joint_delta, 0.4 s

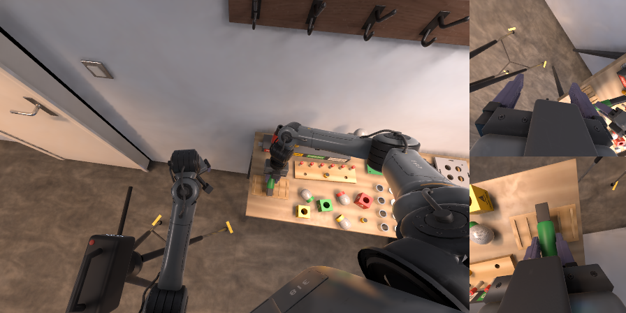R joints 25 48 -59 84 -68 -22 -31, 315 -296 83, -20 17 -97, 65 76 0, 34. L joints 15 -4 -39 90 12 -100 27, 461 -12 241, 12 0 -99, 0 -100 0, 94. Torso joints 710. Base. Camera 207 -30 967, 31 -19 -93, -53 -85 0

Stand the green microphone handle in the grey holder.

R428631500666633371509494 L500500499500500500500500 B500500500
